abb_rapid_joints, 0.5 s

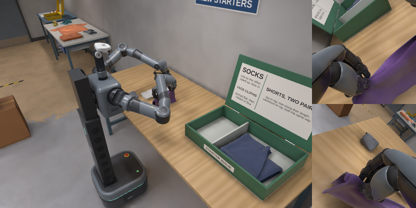R joints 46 68 -35 129 110 -75 -38, 419 -94 132, -1 0 -100, -23 97 0, 1, tips 15 42 121, 25 60 125, 6 59 125, -13 54 121. L joints 106 47 -100 95 125 -36 -22, 583 -44 131, 1 0 -100, -24 97 0, 0, tips 17 -43 122, 25 -59 125, 6 -58 125, -13 -52 121. Torso joints 570. Base. Camera -310 -1376 1076, 40 72 -56, 85 -52 -6
T_ROB_R: MoveAbsJ [45.6,67.9,-34.8,128.9,110.2,-75.2,-38.4], vmax, fine, tool0;
T_ROB_R: g_MoveTo 1.0;
T_ROB_R: Set_thumb [14.9,42.2,121.0];
T_ROB_R: Set_index [24.7,60.0,124.6];
T_ROB_R: Set_middle [5.6,59.4,124.7];
T_ROB_R: Set_ring [-13.2,54.1,121.3];
T_ROB_L: MoveAbsJ [106.0,46.6,-100.1,95.2,124.9,-35.9,-22.0], vmax, fine, tool0;
T_ROB_L: g_MoveTo 0.0;
T_ROB_L: Set_thumb [17.1,-42.9,121.6];
T_ROB_L: Set_index [24.6,-59.2,125.2];
T_ROB_L: Set_middle [5.6,-57.7,124.7];
T_ROB_L: Set_ring [-13.0,-51.5,121.2];
Set_torso [570.5];
Set_base [0.0,0.0,0.0];

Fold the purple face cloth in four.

T_ROB_R: MoveAbsJ [50.9,62.2,-37.7,126.7,107.7,-76.1,-33.6], vmax, fine, tool0;
T_ROB_R: g_MoveTo 0.0;
T_ROB_R: Set_thumb [22.0,74.3,102.7];
T_ROB_R: Set_index [22.7,36.0,113.5];
T_ROB_R: Set_middle [5.6,46.4,118.6];
T_ROB_R: Set_ring [-13.3,53.8,120.8];
T_ROB_L: MoveAbsJ [105.4,51.1,-98.7,95.1,127.3,-39.6,-26.5], vmax, fine, tool0;
T_ROB_L: Set_thumb [22.6,-76.4,101.8];
T_ROB_L: Set_index [22.6,-33.3,113.0];
T_ROB_L: Set_middle [5.6,-45.2,118.5];
T_ROB_L: Set_ring [-13.1,-51.8,121.2];
